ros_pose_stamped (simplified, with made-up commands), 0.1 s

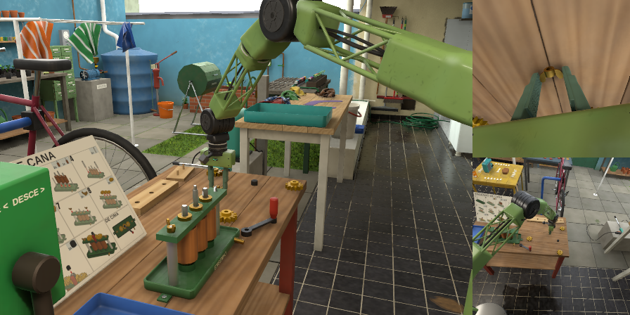R 1021 -260 5, 0 0 -100, 94 35 0, 39. Base. Camera 128 745 524, 60 -74 -29, -78 -63 0
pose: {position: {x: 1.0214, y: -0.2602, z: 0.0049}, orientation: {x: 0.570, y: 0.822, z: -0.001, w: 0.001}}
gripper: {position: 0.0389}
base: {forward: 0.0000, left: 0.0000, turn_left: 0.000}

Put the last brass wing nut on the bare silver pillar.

pose: {position: {x: 1.0213, y: -0.2592, z: 0.0099}, orientation: {x: 0.570, y: 0.822, z: -0.001, w: 0.001}}
gripper: {position: 0.0295}
base: {forward: 0.0000, left: 0.0001, turn_left: 0.000}
